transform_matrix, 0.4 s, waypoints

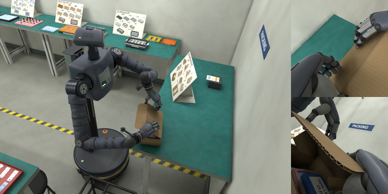R 526 -99 918, 24 70 -67, 32 60 73, 52, tips 14 15 125, 21 83 125, 4 81 125, -13 79 121, -28 81 109. L 463 24 981, -12 -7 -99, -98 15 11, 57, tips 20 -12 124, 21 -84 125, 4 -84 126, -13 -84 122, -28 -86 109. Base. Camera 800 -969 1956, -28 71 -65, 92 40 5
right matrix: -0.916 0.322 0.240 0.526 0.393 0.597 0.699 -0.099 0.082 0.734 -0.674 0.918; gripper: 0.052; thumb: 0.014 0.015 0.125; index: 0.021 0.083 0.125; middle: 0.004 0.081 0.125; ring: -0.013 0.079 0.121; little: -0.028 0.081 0.109
left matrix: -0.139 -0.983 -0.116 0.463 -0.987 0.147 -0.065 0.024 0.081 0.106 -0.991 0.981; gripper: 0.057; thumb: 0.020 -0.012 0.124; index: 0.021 -0.084 0.125; middle: 0.004 -0.084 0.126; ring: -0.013 -0.084 0.122; little: -0.028 -0.086 0.109
base: 0.000 0.000 0.000

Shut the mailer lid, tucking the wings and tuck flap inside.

right matrix: -0.907 0.335 0.257 0.525 0.416 0.611 0.673 -0.094 0.069 0.717 -0.693 0.916; gripper: 0.050; thumb: 0.015 0.017 0.125; index: 0.021 0.083 0.126
left matrix: -0.125 -0.989 -0.082 0.458 -0.975 0.138 -0.176 0.042 0.185 0.058 -0.981 0.957; gripper: 0.039; thumb: 0.035 -0.030 0.122; index: 0.021 -0.084 0.126
